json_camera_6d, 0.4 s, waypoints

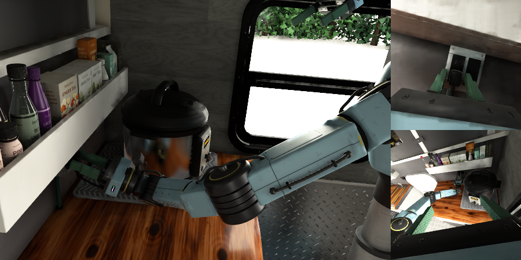R 298 -286 838, -82 56 -9, -30 -30 91, 110. L -292 76 808, -90 -40 -14, 4 -41 91, 42. Camera 563, 8 -91 -40
{"right": {"position": [0.298, -0.286, 0.838], "rotation": [-0.483, -0.771, -0.415, -0.301, -0.298, 0.906], "gripper": 0.110}, "left": {"position": [-0.292, 0.076, 0.808], "rotation": [0.424, -0.820, -0.384, 0.038, -0.407, 0.913], "gripper": 0.042}}

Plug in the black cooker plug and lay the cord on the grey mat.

{"right": {"position": [0.299, -0.286, 0.839], "rotation": [-0.483, -0.771, -0.415, -0.301, -0.299, 0.906], "gripper": 0.110}, "left": {"position": [-0.263, 0.082, 0.812], "rotation": [0.424, -0.821, -0.383, 0.038, -0.407, 0.913], "gripper": 0.036}}
